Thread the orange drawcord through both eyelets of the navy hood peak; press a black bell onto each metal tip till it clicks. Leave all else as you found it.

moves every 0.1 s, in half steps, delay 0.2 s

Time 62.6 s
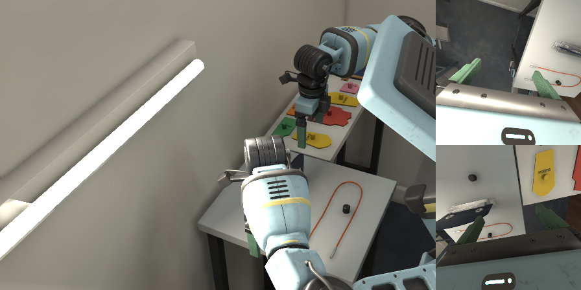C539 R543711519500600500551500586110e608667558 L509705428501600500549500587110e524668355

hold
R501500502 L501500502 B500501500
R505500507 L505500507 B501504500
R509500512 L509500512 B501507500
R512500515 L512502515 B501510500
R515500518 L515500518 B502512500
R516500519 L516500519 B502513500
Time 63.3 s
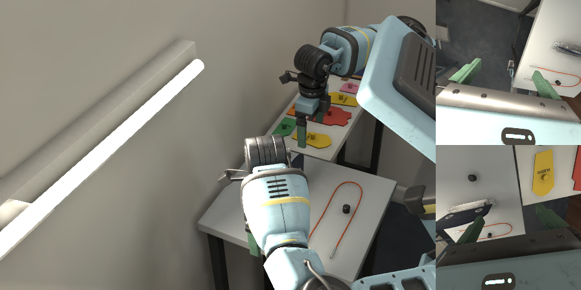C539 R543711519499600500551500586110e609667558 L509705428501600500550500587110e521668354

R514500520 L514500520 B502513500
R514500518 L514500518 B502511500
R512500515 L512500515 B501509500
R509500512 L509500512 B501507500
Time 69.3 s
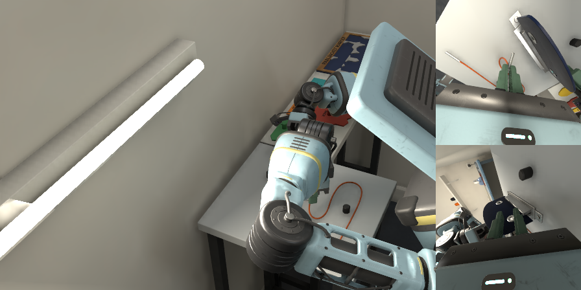C539 R528725505467537413519593533022e622713566 L539725476504599513510487599005e511668396

L509490539507558502500
L507494528504540500500
L504496516503524501500
hold
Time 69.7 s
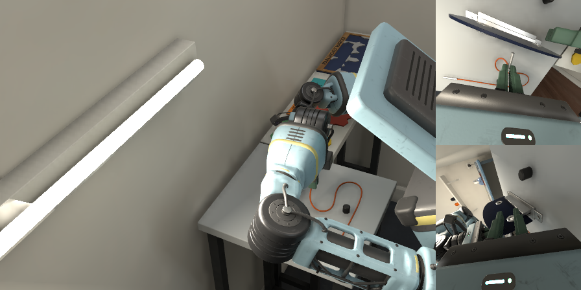C539 R528725505467537413519593533022e622713566 L541723483508599515545483588005e512671402

L501500502
L500500500500500500500
hold
L500500500
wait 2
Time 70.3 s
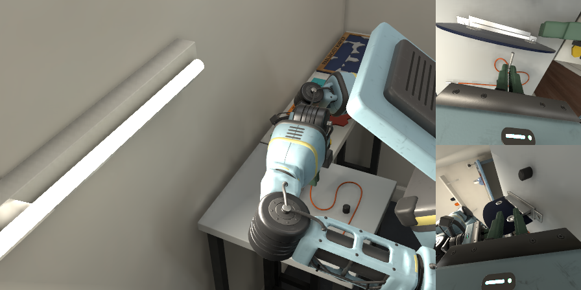C539 R528725505467537413519593533022e622713566 L541723484508599515549483586005e512671403

R500502496 L506508515
R501504491 L512516530
R500506489 L512518536
R500506489 L508516536
R499506487 L496510527
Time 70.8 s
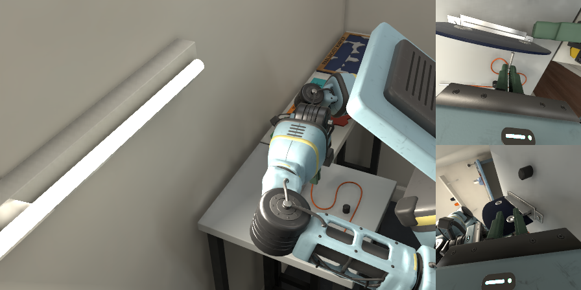C539 R528726503467537413519593533022e621713565 L543726490509599515549483586005e513673409

R499506487 L484504519e503502507
R500506489 L475502514e502500506
R499504492 L475500514e502500506
R500502496 L477500513
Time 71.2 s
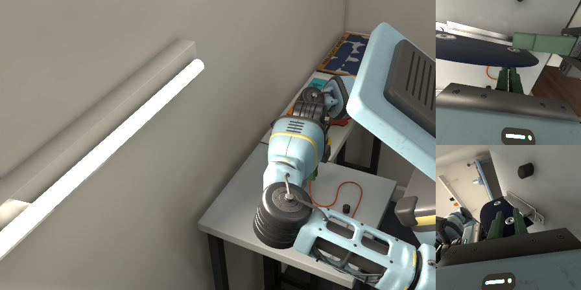C539 R528727501467537413519593533022e621714565 L539727494509599515549483586005e515674412

L480500510
R500500500 L488500507
hold
hold
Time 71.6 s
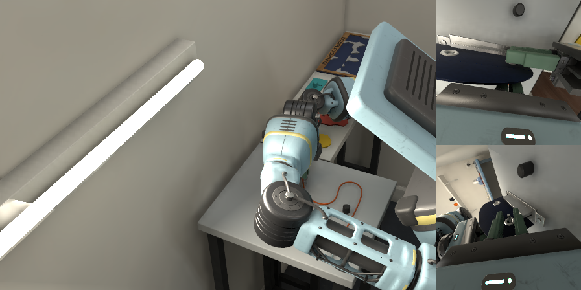C539 R528727500467537413519593533022e621714565 L536727496509599515549483586005e515674413

R500500500500500500478
hold
hold
hold
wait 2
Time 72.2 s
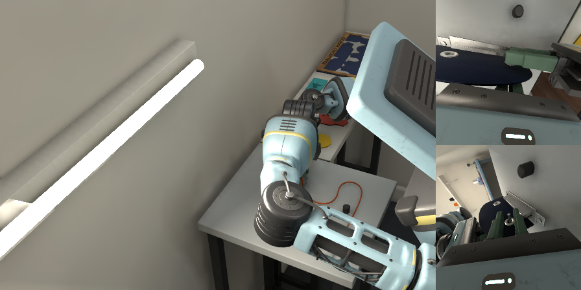C539 R528727500467537413519593533011e621714565 L536727497508599515549483586005e515674413

hold
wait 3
L500500500500500500512
hold
hold
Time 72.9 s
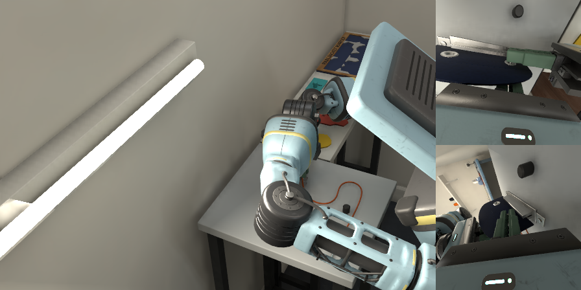C539 R528727500467537413519593533005e621714565 L536727496509599515549483586006e515674413

hold
R490500506 L507492491
R472500517 L518478476
R463502527506506493500 L514468454507502495505
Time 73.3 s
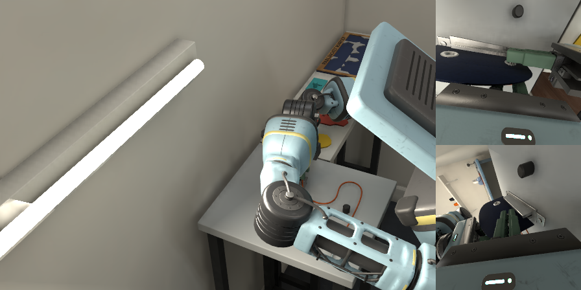C539 R528727500467537413519593533005e620714565 L536727496509599515549483586017e515674413

R467506532519516482500 L497470428518502486500
R480510536531528470500 L476478413528502478500
R493512537540536461500 L461488406533504474500e468550343
R503514542544538455500 L453494407537506473500e484560339
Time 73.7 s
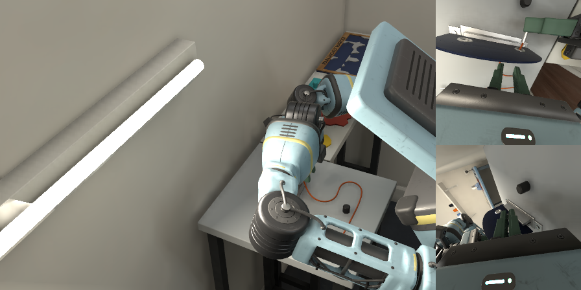C539 R521728507463552423534585541005e616707564 L536720482517595527548468582022e509676393

R509512544546540452500e480406493 L448496411538504472500e503570344
R509512544546540452500e471412481 L437494428540504469500e515574369
R509508544544540455500e460420470 L420490456543506466500e518570414
R511510543544540455500 L408494495545506467500e509566468
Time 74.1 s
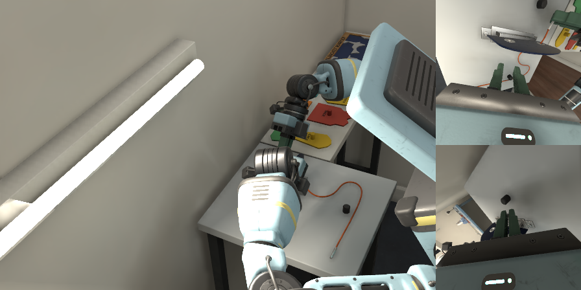C539 R522730516467581452568556548005e612687563 L527719465534580548541441569022e508690360

R512506542543540457500 L407498537544504470500e496562523
R512510536538534461500 L430510558537504473500e490556551
R509516529528524472500 L468526560528504478500
R507520517517516483500 L502532549519502488500
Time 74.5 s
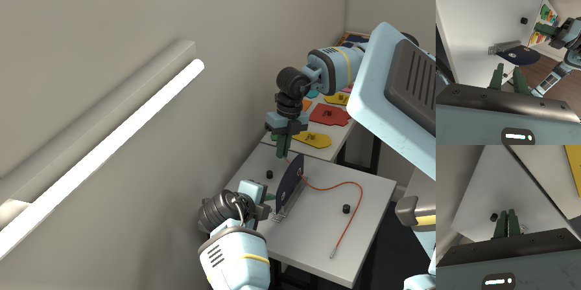C539 R525733526492599492594511533005e602675554 L506718468554547570524412541022e508704361

R505524507507508491500 L527526535509500494500
R503528501503502497500 L536516525504500499500
R500528500 L533514519
R499520498 L524510512
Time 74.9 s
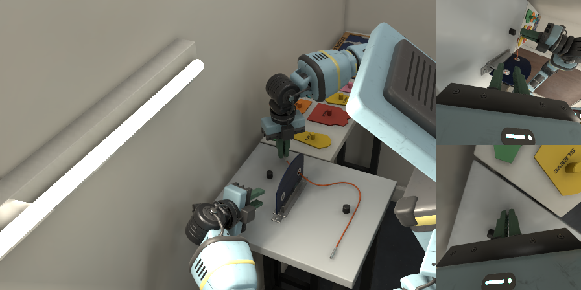C539 R526738528500600500596500526005e599676551 L510724476558537573518407533022e508711366

hold
R499506498500500500519
hold
hold
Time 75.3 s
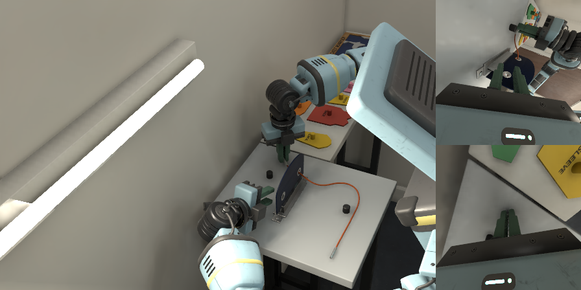C539 R526740528500600500596500526007e598677551 L513725478557537573519407532022e509712366

hold
hold
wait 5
R497478499
R503452497500496500517
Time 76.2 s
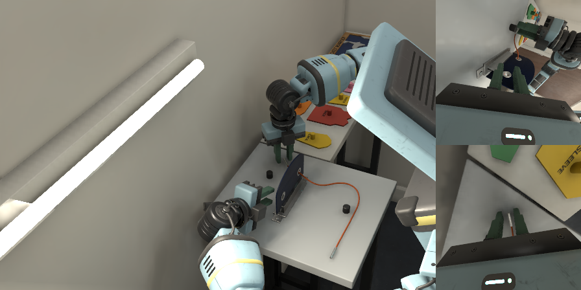C539 R526740528500600501596500526023e598677551 L513725477557537573519407533022e509712366

R531436486500478500500 L498500501
R564440473500456500500
R588458461500440500500
R597482451499430498500e556484532
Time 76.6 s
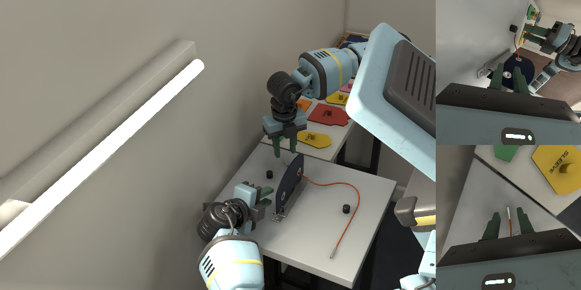C539 R530730526500600501593500537040e604671554 L512725477557537573519407533022e508712366

R587496438499428498500e536492520
R570500425499428498500e514496508
R544502410499426498500e482496488
R522502397499426498500e456496470
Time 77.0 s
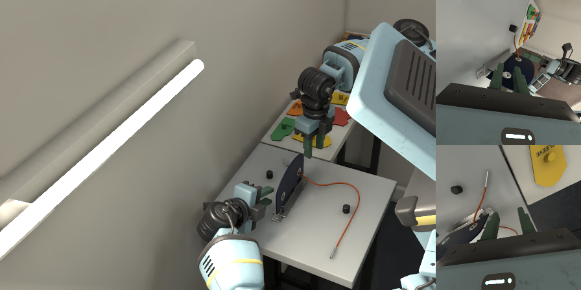C539 R551725512499600501557500582040e612669558 L513725478557537573519407533022e509712366

R505502386499426498500e436496452
R495502384499428498500e427498441
R491502383499428498500e426500432
R491502383497428499500e431502428
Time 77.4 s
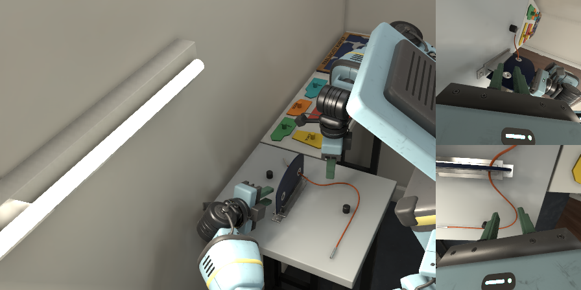C539 R553726491500600501511499599040e599668548 L513725478557537573519407533022e509712366

R490504381498428501500
R491502383498428501500
R493502389500432500500
R493504400500440500500
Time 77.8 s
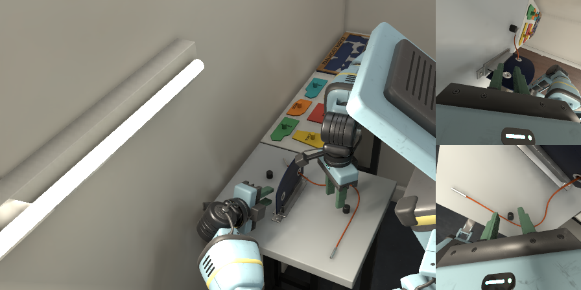C539 R551726465500600500458500591040e584669531 L513725478557537573519407533022e509712366

R493514428498454501500e470512439
R495526455498470501500e482514464
R498530479e488516481
R500530494500498500500e493516494
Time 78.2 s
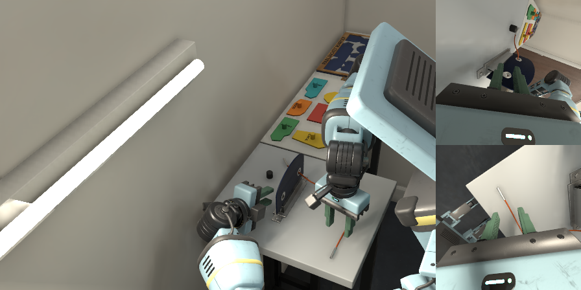C539 R549728446500600500425500566040e576672517 L513725478557537573519407533022e509712366

R500520500e498508501
hold
hold
hold
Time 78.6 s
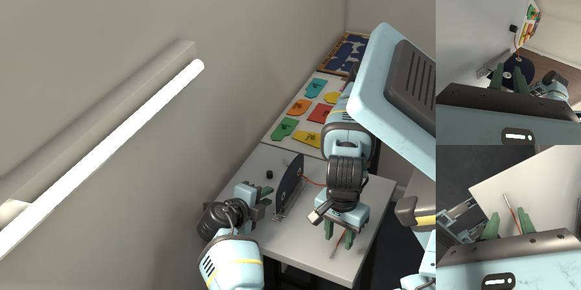C539 R549733444500600500423500564040e576674516 L513725478557537573519407533022e508712366

hold
R496512501500500500482
R493524505
R494526502
R496520501
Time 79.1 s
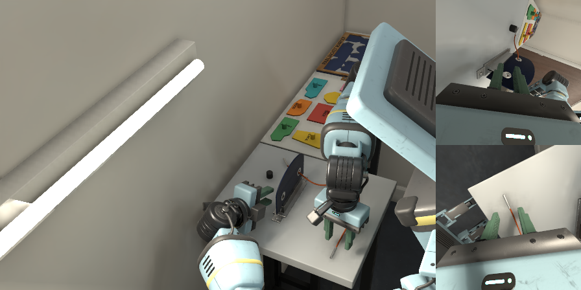C539 R549736445500600500423500564022e575675516 L513725478557537573519407533022e509712366

R500518500
R500516500
hold
R500506500
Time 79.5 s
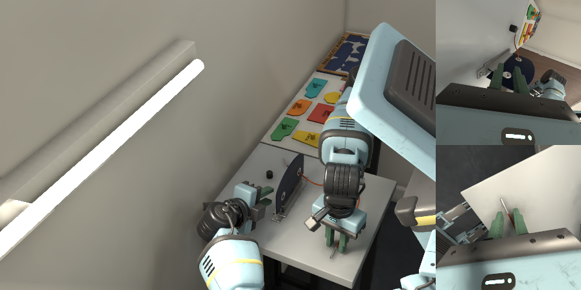C539 R548739445500600500423500564022e575677516 L513725478557537573519407533022e508712366

hold
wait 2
R500506500500500500478
hold
hold
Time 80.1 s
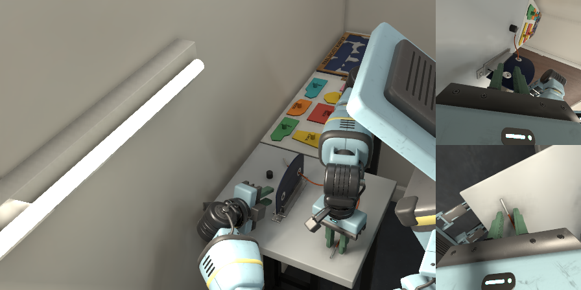C539 R548739445500600500423500564020e575678517 L513725478557537573519407533022e509712366

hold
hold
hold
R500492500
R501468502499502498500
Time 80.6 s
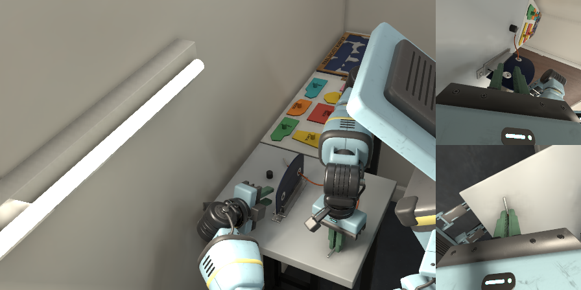C539 R548739445500600500423500564005e575678517 L513725478557537573519407533022e508712366

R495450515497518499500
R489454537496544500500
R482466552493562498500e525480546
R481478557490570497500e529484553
